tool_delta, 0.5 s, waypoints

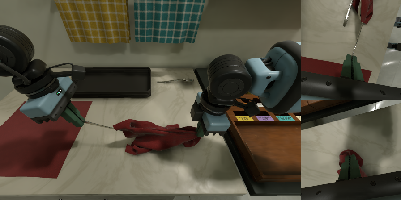R 157 360 217, 1 100 -1, -1 -1 -100, 2. L -200 297 213, 23 97 0, 0 0 -100, 2. Base. Head 0 45. Camera 1208, 0 71 71, 100 0 0

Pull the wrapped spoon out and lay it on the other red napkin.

R502500501500501500499 L493500497500499500498 B500500500
